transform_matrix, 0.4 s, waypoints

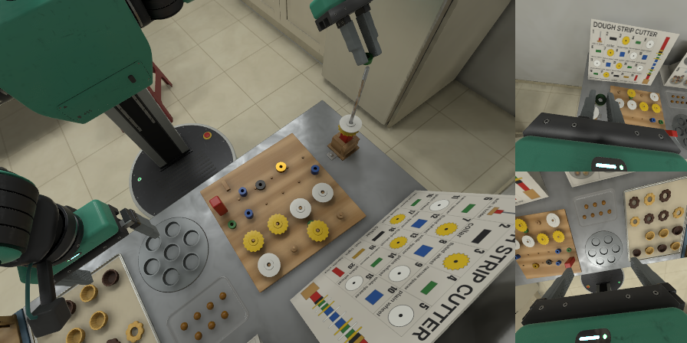R 603 -92 1047, 0 0 -100, 0 -100 0, 110. L 578 448 1092, 75 -3 -67, -4 -100 0, 21. Camera 816 95 1457, -42 15 -90, 57 81 -13
right matrix: 1.000 -0.001 -0.002 0.603 -0.001 -1.000 -0.002 -0.092 -0.002 0.002 -1.000 1.047; gripper: 0.110
left matrix: 0.666 -0.042 0.745 0.578 -0.026 -0.999 -0.033 0.448 0.746 0.003 -0.666 1.092; gripper: 0.021

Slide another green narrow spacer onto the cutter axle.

right matrix: 1.000 -0.001 -0.001 0.603 -0.001 -1.000 -0.001 -0.092 -0.001 0.001 -1.000 1.046
left matrix: 0.671 -0.031 0.740 0.581 -0.023 -1.000 -0.021 0.455 0.741 -0.002 -0.672 1.080; gripper: 0.000
